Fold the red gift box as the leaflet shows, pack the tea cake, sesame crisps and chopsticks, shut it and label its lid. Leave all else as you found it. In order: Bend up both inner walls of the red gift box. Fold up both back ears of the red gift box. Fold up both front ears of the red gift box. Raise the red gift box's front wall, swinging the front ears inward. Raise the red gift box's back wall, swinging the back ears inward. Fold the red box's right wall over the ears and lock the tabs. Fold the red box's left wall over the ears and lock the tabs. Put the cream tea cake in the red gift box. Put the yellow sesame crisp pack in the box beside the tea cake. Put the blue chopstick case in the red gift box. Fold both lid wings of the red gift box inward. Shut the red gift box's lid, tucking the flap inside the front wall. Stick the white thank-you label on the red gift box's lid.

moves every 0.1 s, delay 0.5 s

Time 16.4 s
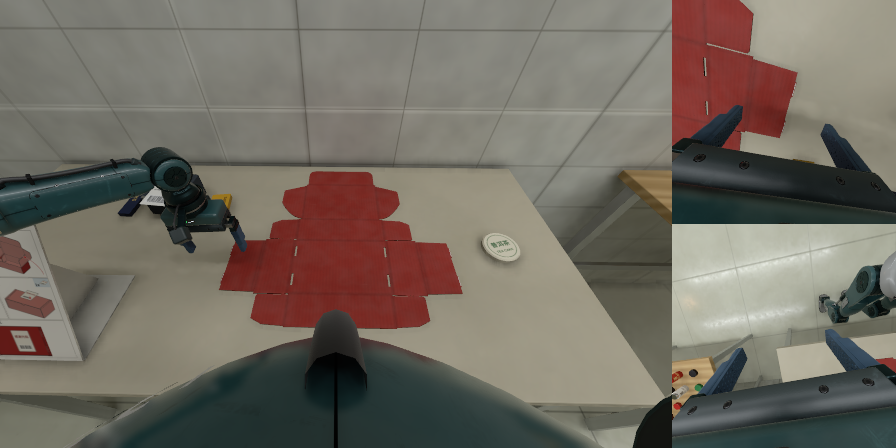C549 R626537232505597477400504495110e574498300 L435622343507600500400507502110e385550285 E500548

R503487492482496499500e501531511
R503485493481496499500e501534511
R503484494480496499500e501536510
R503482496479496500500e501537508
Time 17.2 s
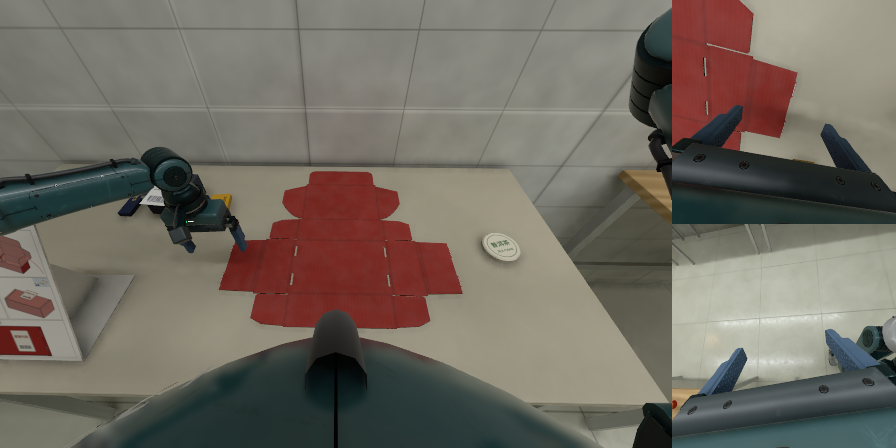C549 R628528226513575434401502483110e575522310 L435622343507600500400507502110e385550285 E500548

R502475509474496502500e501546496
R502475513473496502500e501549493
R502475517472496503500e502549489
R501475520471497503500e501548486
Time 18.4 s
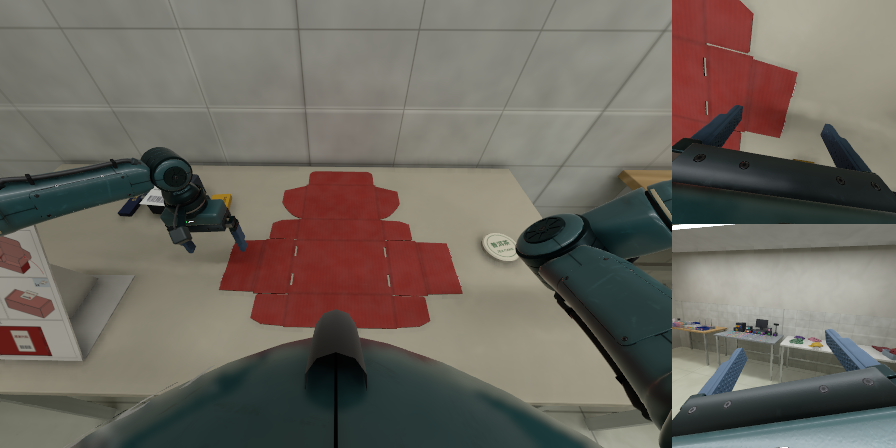C549 R630499244524471407406468486110e577578300 L435622343507600500400507502110e385550285 E500548

R497510553466502503500e502533452
R497517554465503503500e502529449
R497524553465504502500e502525447
R496531552465504502500e502520445
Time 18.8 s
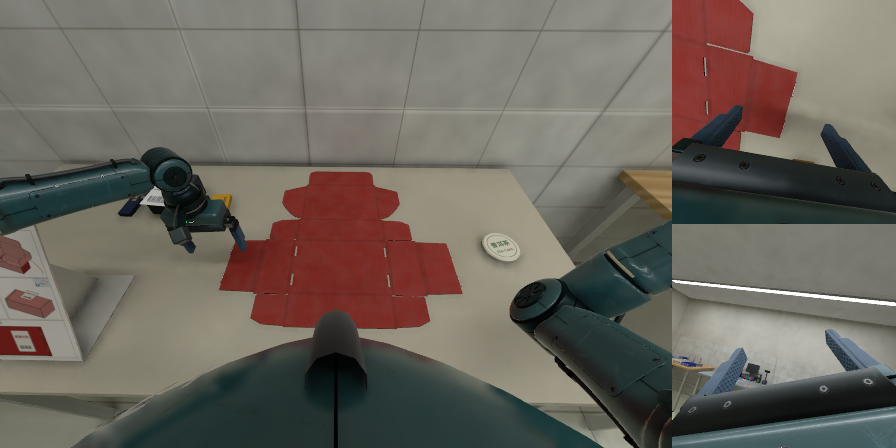C549 R629496262526434430409460504110e578596285 L435622343507600500400507502110e385550285 E500548

R495538551465504501500e502516443
R494546548465504500500e502511443
R492554547463503500500e501507442
R487564549461501500500e499503441
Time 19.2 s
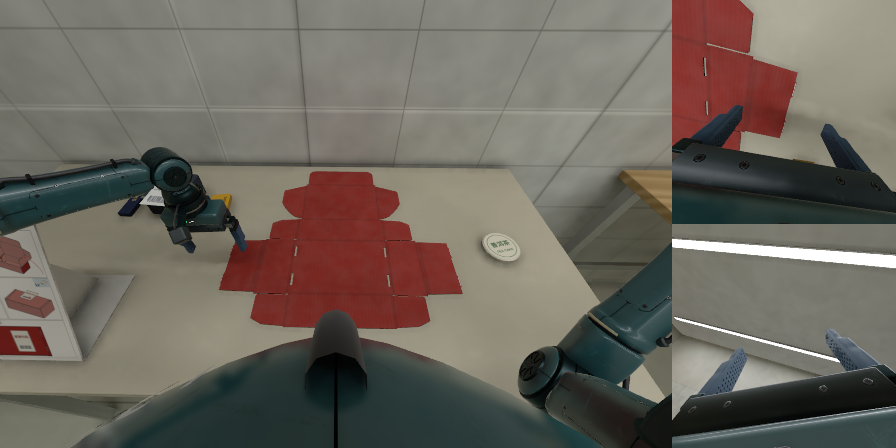C549 R628503285527409469411464528110e579608264 L435622343507600500400507502110e385550285 E500548

R475578557457496501500e499498443
R456590572453487503500e503494454
R436580579458476506500e510494481
R420556579468468509500e518495509
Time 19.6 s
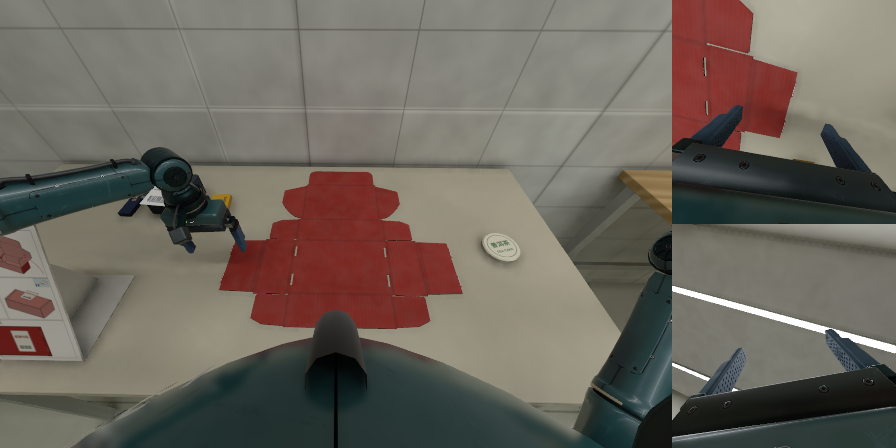C549 R625522306528406518413483547110e579613240 L435622343507600500400507502110e385550285 E500548

R410533572475464510500e526495530
R405518562478462508500
R404513548478463504500
R406515534477464500500e534482547
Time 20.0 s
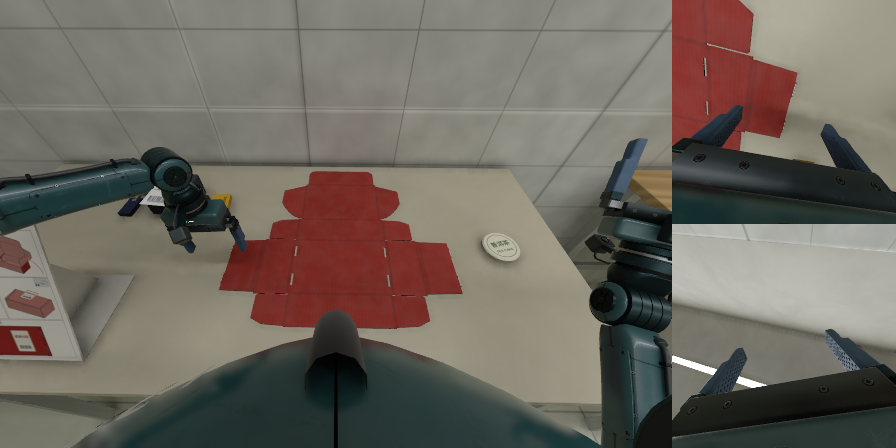C549 R608556333521435573406507533110e580612223 L435622343507600500400507502110e385550285 E500548

R412522520475466496500
R422529507474469493500
R437535497473472490500
R450540489472475488500e530466536
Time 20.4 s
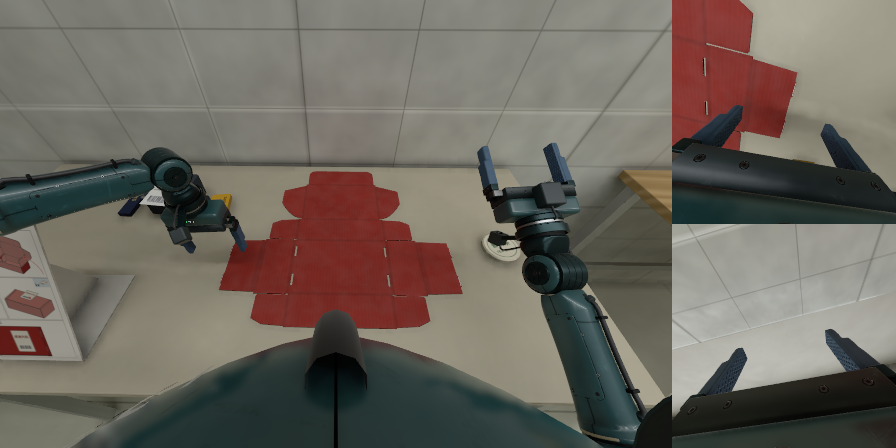C549 R569567359482465592402499481110e591609237 L435622343507600500400507502110e385550285 E500548

R466542484473480488500e525467531
R477541481473484488500e520467528
R487539480474488488500e517468526
R496535482475492488500e513470523
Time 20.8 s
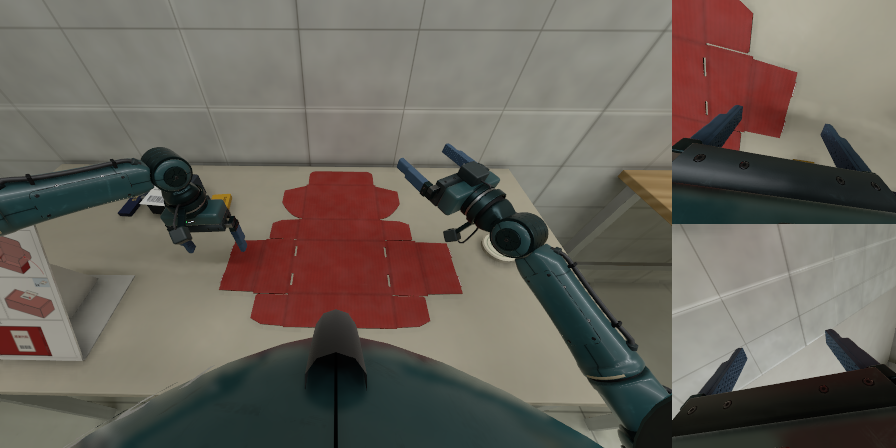C549 R536580363441502581420493441110e603599254 L435622343507600500400507502110e385550285 E500548

R502532484476496489500e510473521
R506527487478499490500e507474520
R510524488479501490500e505476518
R514521490481503490500e504476516
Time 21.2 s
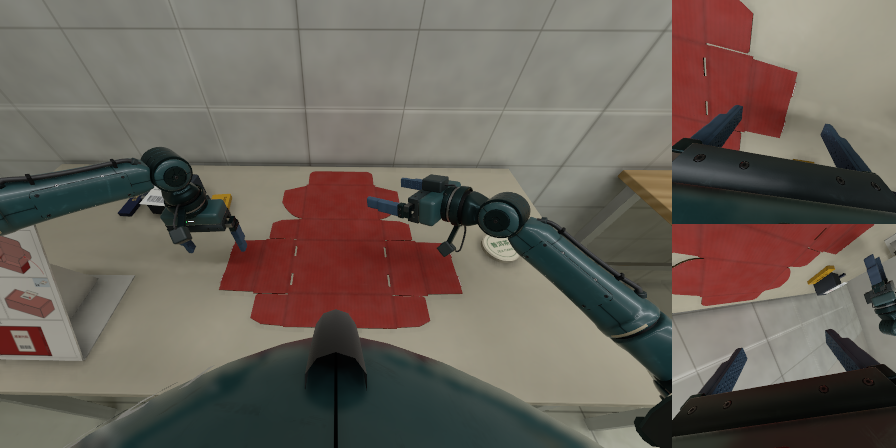C549 R525598355428541556433480428110e612586266 L435622343507600500400507502110e385550285 E500548

R516519492483505490500e503477515
R519517494484507489500e502478514
R522514495485508489500e502479512
R525512495486509489500e502480510
